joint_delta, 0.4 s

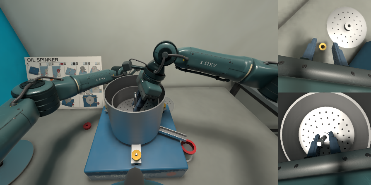R joints 93 30 -82 104 -75 77 -25, 412 -3 198, -7 40 -92, 99 17 0, 22. L joints 84 10 -96 52 -77 46 -24, 648 -31 75, 29 -51 -81, -87 -49 0, 40. Torso joints 274. Base. Head -2 38. Camera 116 -3 494, 79 -3 -62, -3 -100 0

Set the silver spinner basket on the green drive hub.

R500500500500500500500512 L478493499482498486483500 B500500500 E500500
